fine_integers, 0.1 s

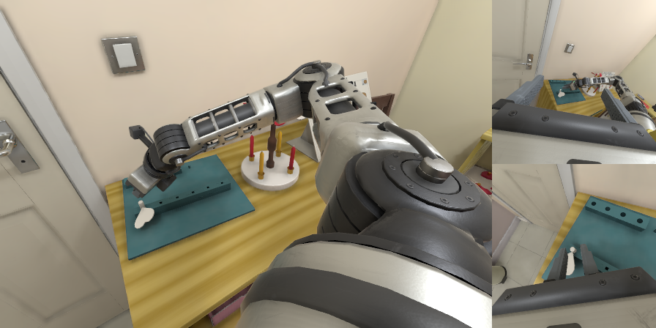R 519 -273 114, 63 11 -77, 17 -99 0, 26. L 345 166 499, 45 -88 -17, -86 -48 20, 110. Base. Head -58 37. Camera 87 -74 486, 43 -68 -60, -84 -54 0
51858,-27254,11385,-28925,-2459,-10476,2559,34484,16574,49937,17556,-8397,13018,11000,0,0,0,-10059,6385

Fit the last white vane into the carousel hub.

52180,-27011,10843,-28834,-2749,-10455,2559,34481,16576,49943,17547,-8399,13017,11000,-20,-2,1,-10049,6383
